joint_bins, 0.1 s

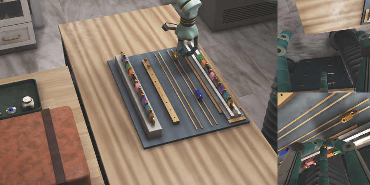R joints 95 79 -96 112 -124 107 -8, 397 -444 994, 1 -1 -100, -99 -13 -1, 7, tips 0 -11 146, 11 6 146, -10 6 146. L joints 112 30 -91 87 -115 124 -75, 519 153 1175, 0 0 -100, 0 -100 0, 142, tips 0 82 147, 71 -41 147, -71 -41 147. Torso joints 410. Base. Camera 1487 592 2136, -46 -57 -67, -77 64 -2

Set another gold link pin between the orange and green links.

128 134 130 142 127 131 135 0 128 128 128 128 128 128 128 128 128 128 128 128 128 128 128 128 255 128 128 128 128 128 128 128 128 128 128 128 128 128
